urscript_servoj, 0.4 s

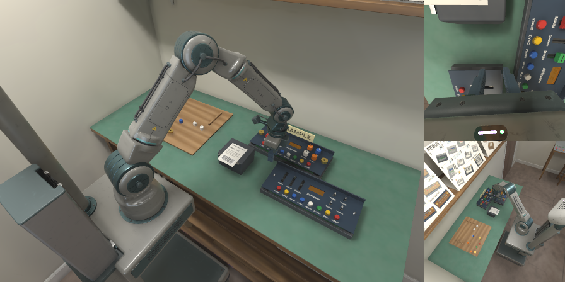R joints 15 39 -20 102 19 42 41, 507 -258 100, 0 0 -100, 100 7 0, 33. Torso joints 596. Base. Camera -138 -483 820, 56 46 -69, 59 -81 -6
servoj([0.2642, 0.6819, -0.3477, 1.7832, 0.3234, 0.7346, 0.7188])
rq_move(178)
set_torso([0.596])
set_base([0.000, 0.000, 0.0000])

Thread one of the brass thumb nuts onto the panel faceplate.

servoj([0.0360, 0.5725, -0.3437, 1.9994, 0.3140, 0.6231, 0.8734])
set_base([0.000, 0.000, -0.0003])
